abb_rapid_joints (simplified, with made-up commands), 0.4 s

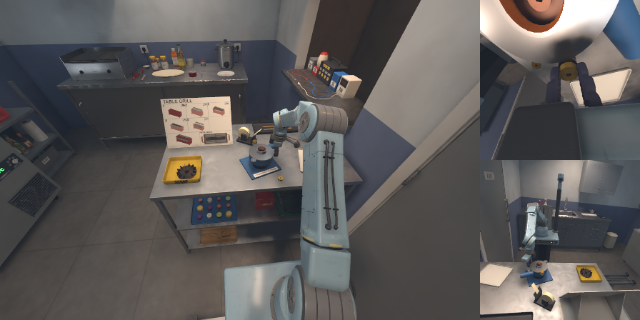R joints 15 51 13 76 -30 64 -84, 678 -81 982, 1 0 -100, 93 -37 1, 24. Torso joints 591. Base. Head -6 44. Camera 21 177 1582, 71 -7 -70, -10 -100 0
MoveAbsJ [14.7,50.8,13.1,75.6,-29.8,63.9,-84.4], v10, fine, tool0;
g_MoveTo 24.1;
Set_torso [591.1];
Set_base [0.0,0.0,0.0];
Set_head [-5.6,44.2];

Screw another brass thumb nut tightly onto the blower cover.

MoveAbsJ [7.0,51.3,0.6,73.2,-18.2,64.7,-39.2], v150, fine, tool0;
g_MoveTo 18.4;
